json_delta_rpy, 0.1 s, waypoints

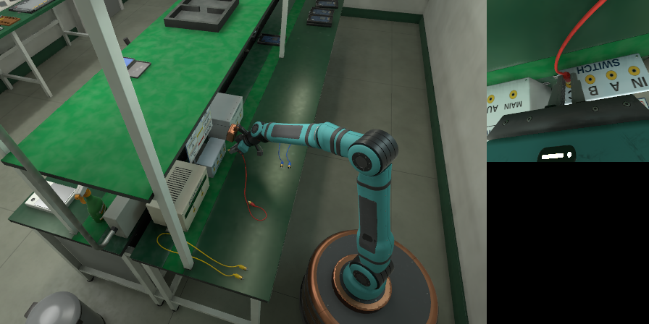R 585 -613 48, 62 -28 -73, 41 91 0, 12. Camera 628 471 1177, -6 -66 -75, -99 12 -3

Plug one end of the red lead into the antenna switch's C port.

{"arm": {"position": {"x": 15.2, "y": -7.8, "z": 0.0}, "rotation": {"roll": 0.4, "pitch": 0.9, "yaw": 0.0}, "grip": 0.00}}
